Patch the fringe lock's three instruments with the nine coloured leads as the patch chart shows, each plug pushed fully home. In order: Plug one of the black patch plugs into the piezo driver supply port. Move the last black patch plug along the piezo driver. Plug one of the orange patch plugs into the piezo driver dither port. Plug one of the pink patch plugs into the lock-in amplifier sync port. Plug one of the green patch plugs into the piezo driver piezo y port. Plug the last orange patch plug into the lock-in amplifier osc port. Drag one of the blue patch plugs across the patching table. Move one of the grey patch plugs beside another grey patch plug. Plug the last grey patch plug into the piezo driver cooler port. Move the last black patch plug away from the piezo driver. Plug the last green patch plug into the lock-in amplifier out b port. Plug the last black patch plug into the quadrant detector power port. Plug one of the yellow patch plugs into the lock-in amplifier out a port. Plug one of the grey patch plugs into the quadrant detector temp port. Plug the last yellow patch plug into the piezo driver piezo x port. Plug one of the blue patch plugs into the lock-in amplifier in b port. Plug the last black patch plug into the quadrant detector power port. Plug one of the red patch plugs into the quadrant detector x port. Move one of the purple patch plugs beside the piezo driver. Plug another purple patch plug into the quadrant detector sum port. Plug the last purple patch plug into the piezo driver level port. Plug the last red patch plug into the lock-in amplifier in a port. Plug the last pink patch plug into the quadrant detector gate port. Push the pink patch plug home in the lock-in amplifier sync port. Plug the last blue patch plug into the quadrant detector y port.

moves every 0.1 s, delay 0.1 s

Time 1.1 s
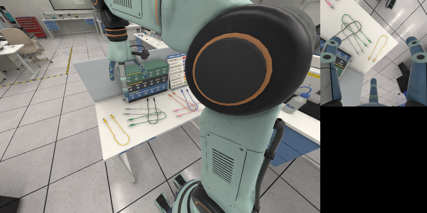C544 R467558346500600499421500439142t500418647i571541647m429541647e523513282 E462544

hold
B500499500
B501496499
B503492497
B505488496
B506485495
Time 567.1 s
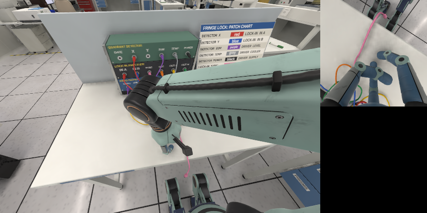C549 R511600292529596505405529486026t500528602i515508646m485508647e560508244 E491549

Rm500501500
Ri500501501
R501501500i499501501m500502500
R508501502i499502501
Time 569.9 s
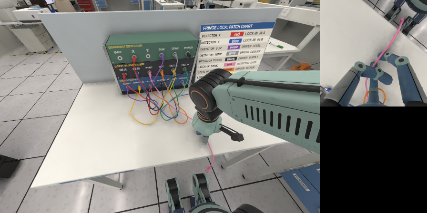C549 R550600302526596507408527471027t500528602i517508647m485509647e560507222 E491549

R527501512501491499500i509493501
R522501510501493499500i504497500m500499500
R521501509501494499500i497503499
R520501510501494498500i493506499m498499500
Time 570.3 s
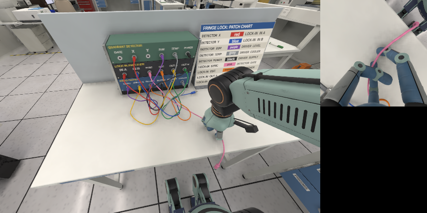C549 R558601306525596510411527463028t500528603i521503647m486508646e554507220 E491549

R518501509501493498500i492507499
R513501506501495498500i491508498m497500500
R506501503i492508499m497501501
R502501501m498502501
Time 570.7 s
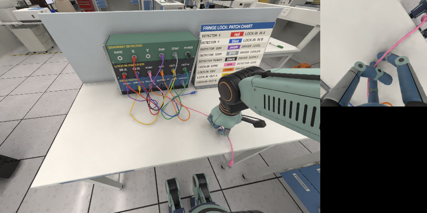C549 R563601309526596513415529457025t500528602i510512645m484508646e551507221 E491549

Ri501501502m499502502
Ri508495503m500502502
Ri514491504m502502502
hold
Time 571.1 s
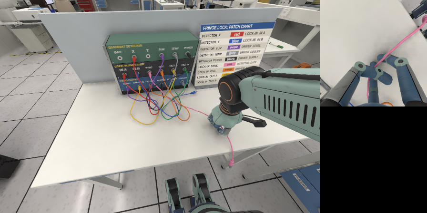C549 R564600309527595513415530457025t500528603i513509647m485508647e551507221 E491549

hold
Ri497504498m500500499
Ri493509497m499501498
Ri492512497m497502498
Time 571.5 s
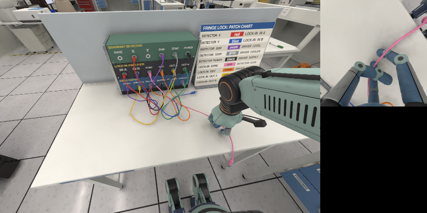C549 R564600309527595513415530457026t500528602i515508646m486508646e551507221 E491549

Ri492511496m497502498
Ri496507499m498501500
Ri502500502m501500501
Ri508490504m502499502
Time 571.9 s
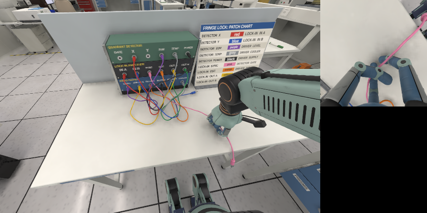C549 R564601309527595513415530457028t500528603i508517644m483510645e551507221 E491549

Ri508488504m504498502
Ri509488503m505497501
Ri510489502m504497502
Ri508494502m502499502
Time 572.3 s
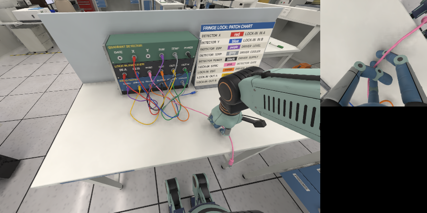C549 R563601309527595513415530457024t500528603i518502648m488507647e551507221 E491549

Ri502501500m498502501
Ri495507499m494505500
Ri494508498m493506499
Ri492511498m493506499
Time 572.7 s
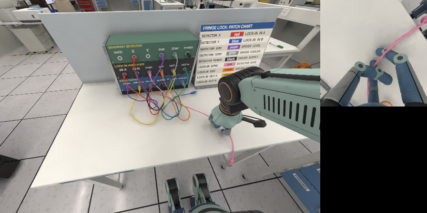C549 R564601309527595513415530457025t500528602i516506647m486508646e551507221 E491549

Ri492512497m493506499
Ri493512498m493505500
Ri497509500m496503502
Ri504501503m500499503
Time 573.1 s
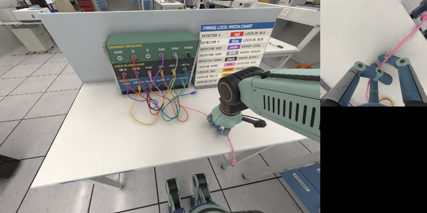C549 R564601309527595513415530457030t500528603i508517644m481512645e551507221 E491549

Ri512492505m507494501
hold
hold
Ri502497500m500501500
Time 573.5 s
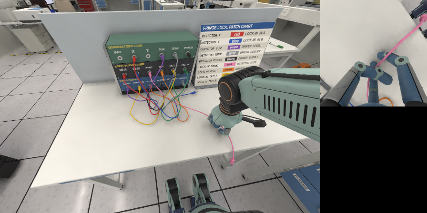C549 R563600309527596513415530457024t500528602i515508647m487507646e551507221 E491549

Rm498501500
Ri501501500
Ri500503500m498501501
Ri500505501m497502502
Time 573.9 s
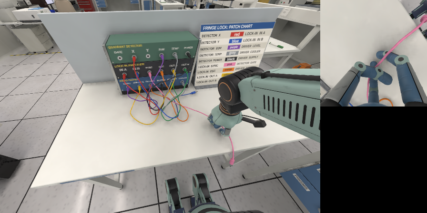C549 R564601309527595513415530457025t500528603i515507646m486508646e551507221 E491549

Ri500506501m496502502
Ri501506501m495502502
Ri502506502m494503503
R505501504500499500500i503504502
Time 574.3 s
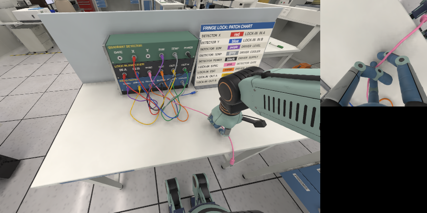C549 R564600309527595513415530457026t500528602i514510646m485508647e551507221 E491549

R511501509
R515502512500498500500
R517502513500498500500
R518501513500498500500i501493499m502498498
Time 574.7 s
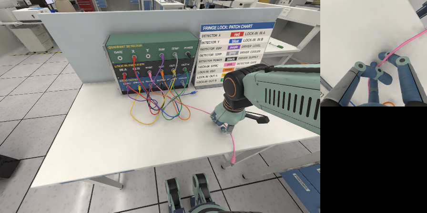C549 R569600314526596514416529455029t500528603i515513647m483510648e548507225 E491549

R518501514500498500500i501489499m504496497
R517501514501498499500i501488498m506495496
R516500514501498499500i499498500m503498499
R515500514501498499500i499504500m500500501
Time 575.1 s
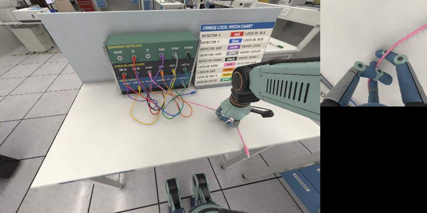C549 R576600319525596515417529452023t500528602i516502646m487507645e546507231 E491549

R495501495500501500500i499506501m498502502
hold
Ri501504501m498502501
Ri500502500
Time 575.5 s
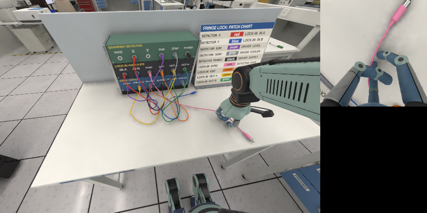C549 R575600318525596515417529453025t500528602i515508647m486508647e546507230 E491549

Ri500501500m499500500
R500500500
R507500508500499500500
R518501518499497500500
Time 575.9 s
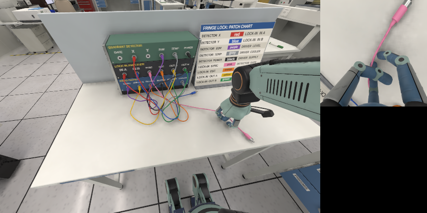C549 R576600320525596515417529453026t500528603i515509647m485509647e546507231 E491549

R521502521499496500500
R493500493501501500500
Ri501500501
R492499491i502501501m500502501
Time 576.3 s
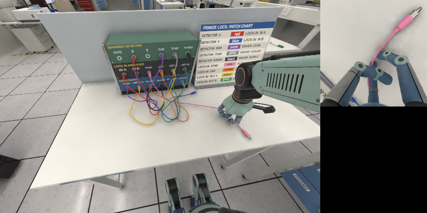C549 R576600320525596515417529452026t500528602i515509647m485508646e546507232 E491549

Ri501500500
Rm500501500
R501500500m500499500
R511501510499498500500
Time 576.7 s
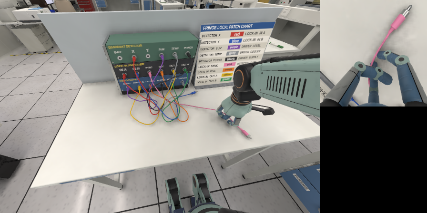C549 R577600320525596515417529452026t500528603i515508647m485509647e546507232 E491549

R522501523499496500500
R494500495500501500500
hold
Ri500502501m498502501
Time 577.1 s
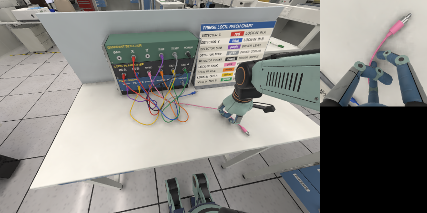C549 R577600321525596515417529452025t500528602i515508646m486508647e546507233 E491549

Ri500501500m499501500
hold
hold
hold
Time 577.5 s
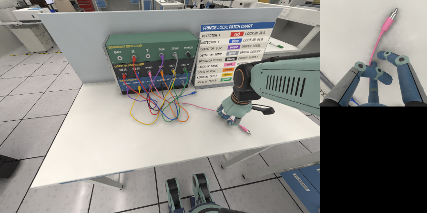C549 R577600320525596515417529452026t500528603i515509646m485509647e546507232 E491549

hold
hold
hold
hold
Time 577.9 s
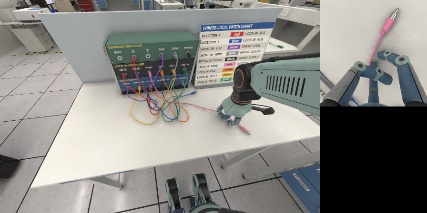C549 R577600320525596515417529452026t500528603i515509646m485509647e546507232 E491549

R497489498500505499500
R494478497499510498500
R497476497498520495500
R503480498498530492500
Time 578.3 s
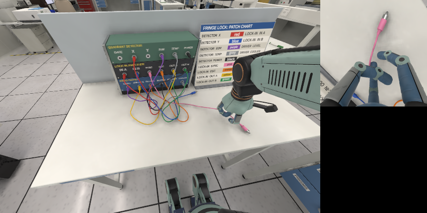C549 R575593319531595509412532466026t500528602i515509646m485509647e547507232 E491549

R506483498500535489500
R506485497501536486500
R506490497501536486500
R508497498499537488500
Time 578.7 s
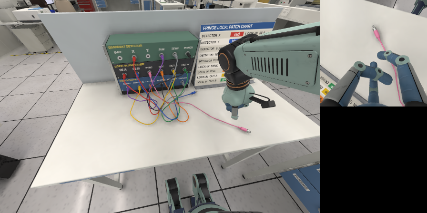C549 R578586317547587489414549514026t500528603i515509646m485509647e549507241 E491549

R509504499496538490500
R509509500494537491500
R509512499493536491500
R510512499493535491500
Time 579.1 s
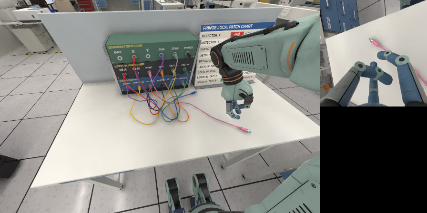C549 R582589316544578456441562552026t500528602i515509646m485509647e550512261 E491549

R508509499494528492500
R506507499494520493500
R503504499496510496500
hold
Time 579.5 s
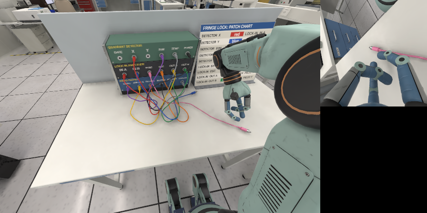C549 R585592315534570437466572561026t500528603i515509646m485509647e552517273 E491549

hold
R500500500500500500500
R500501500500498500500
R502505494501488499500
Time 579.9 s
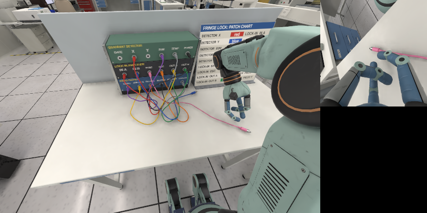C549 R585592315535570437466572561026t500528602i515509646m485509647e552517273 E491549

R504509486501477499500
R504511482500469500500
R504514483500467500500
R504517488500478500500
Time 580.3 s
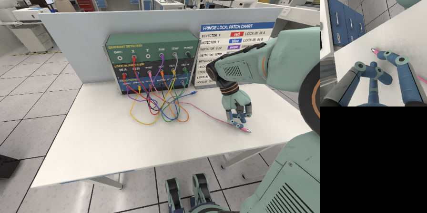C549 R587597309558570457444572542026t500528603i515509646m485509647e549511259 E491549

R503517494500491500500
R502511499
Ri500502501m500502501
R501503499500500501500i501507503m499507502
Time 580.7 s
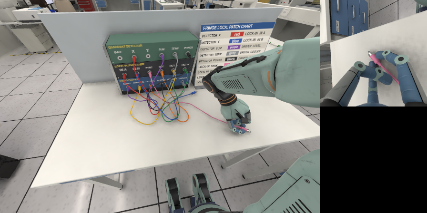C549 R588601308561569462441572537023t500528603i514505645m485505645e549511258 E491549

Ri501510504m499510503
Ri501513504m499514504
Ri502516504m500517504
Ri482496492m518497492
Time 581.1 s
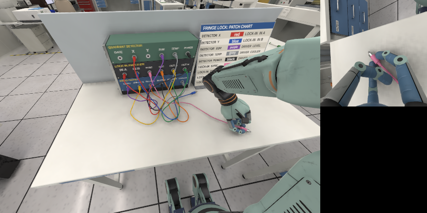C549 R588601308561570463441572537024t500528602i514506646m485506646e549511257 E491549

Ri481495490m519497490
Ri483495490
Ri485500493m515501493
hold
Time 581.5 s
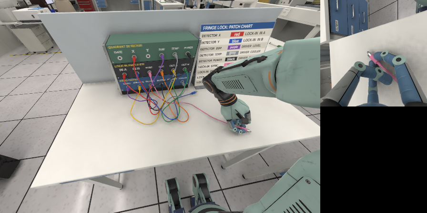C549 R588601307561570463441571537018t500528603i511503644m489503644e549511257 E491549

Ri486502494m514503495
Rt500500499
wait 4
R500499500
R499497500
